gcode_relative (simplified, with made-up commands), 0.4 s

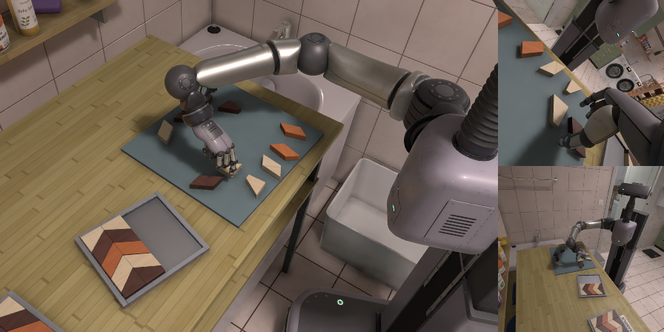R 476 -106 855, -1 1 -100, -86 51 1, 41, tips 13 2 105, 12 76 105, 5 37 62, -9 34 55. Base. Camera 350 564 1618, 6 -66 -75, -98 -18 8

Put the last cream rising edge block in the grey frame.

G91 G1 X-5.4 Y-4.4 Z-5.9 A-0.1 B-0.3 C2.3 S41.4
